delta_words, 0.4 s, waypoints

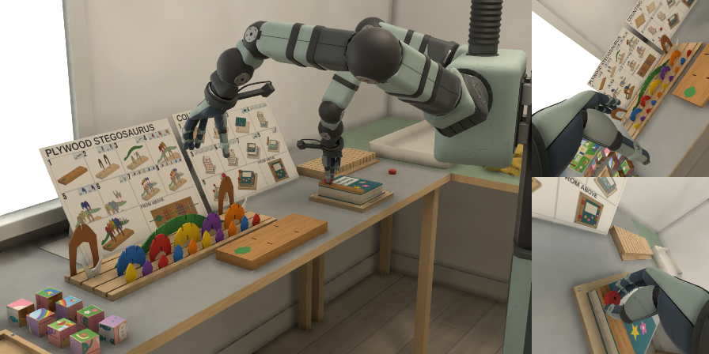R 186 623 2002, 1 100 0, 19 0 98, 19, tips 13 23 105, 20 55 105, 6 54 105, -9 36 47. L -113 369 1390, 0 100 -1, 68 -1 -73, 81, tips 13 10 103, 18 -89 104, 3 -89 105, -11 -90 102. Base. Camera 694, 0 30 96, 100 0 0

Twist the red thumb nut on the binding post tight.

R right 1 down 1 cw 53 tipright 1 close 15t503515496i499493498m500493497r500500500 L right 0 tipaway 0 B500500500
